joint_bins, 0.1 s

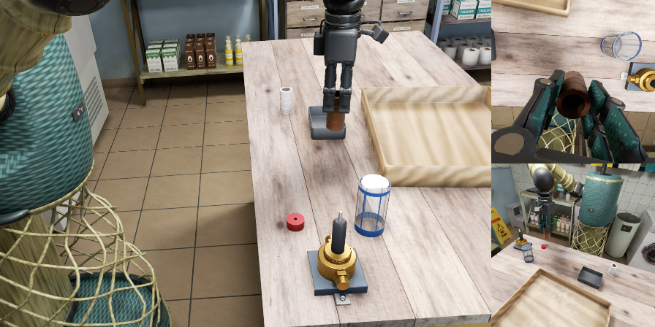R joints 128 26 54 92 -56 -75 -121, 779 -80 1105, 0 -1 -100, -13 -99 1, 34. Torso joints 614. Camera 676 -892 1511, -9 82 -57, 100 7 -5

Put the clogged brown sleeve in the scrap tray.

126 120 130 123 130 128 132 63 128
